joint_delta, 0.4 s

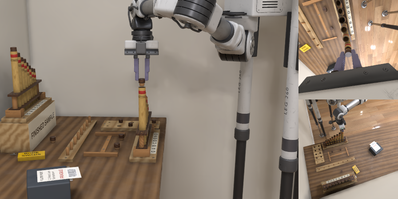R joints -51 110 75 137 69 92 21, 533 -93 1029, 4 13 -99, -94 33 0, 21. Torso joints 655. Base. Camera 898 1299 1308, -26 -93 -24, -96 27 -1

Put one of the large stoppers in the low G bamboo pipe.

R503493522509521488494496
